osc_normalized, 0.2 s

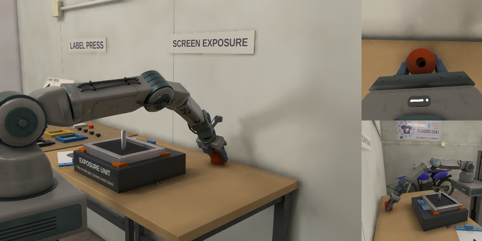R 870 197 27, 61 14 -78, 23 -97 0, 56. Camera -105 -836 446, 59 79 -19, 80 -60 1

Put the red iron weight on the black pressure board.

[-0.211, 0.067, 0.207, -0.003, 0.010, 0.011, 0.17]
